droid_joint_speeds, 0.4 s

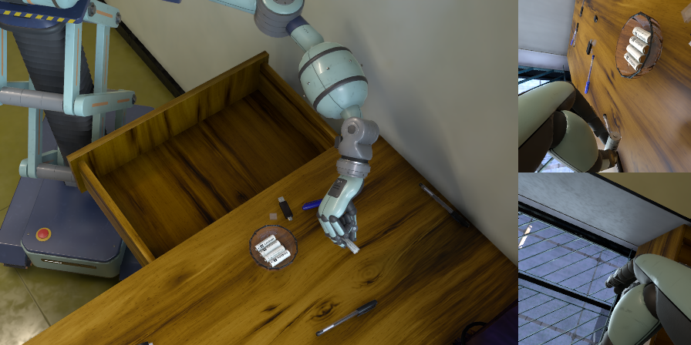R joints 16 35 -8 143 -126 45 -73, 440 -83 1128, 10 98 17, 99 -8 -14, 96, tips 15 -12 123, 21 106 124, 4 106 125, -13 107 122. L joints -10 83 3 58 132 -43 -114, 479 772 881, 45 47 -76, -71 71 1, 1, tips 15 -35 124, 16 -58 125, 6 -44 66, -10 -41 58. Torso joints 348. Camera 1054 609 1986, -54 -2 -84, -13 99 5

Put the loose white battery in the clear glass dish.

[0.01, 0.00, 0.01, 0.00, 0.01, 0.01, 0.01, 0.00, 0.000, 0.000, 0.000, 0.000, 0.000, 0.000, 0.000, 0.000, 0.000, 0.000, 0.000, 0.000, -0.80, -0.11, 0.96, 0.35, -0.24, -0.14, 0.10, 1.00, 0.003, -0.001, 0.001, 0.000, 0.000, 0.000, 0.000, -0.002, -0.007, 0.000, -0.004, -0.005, -0.004]
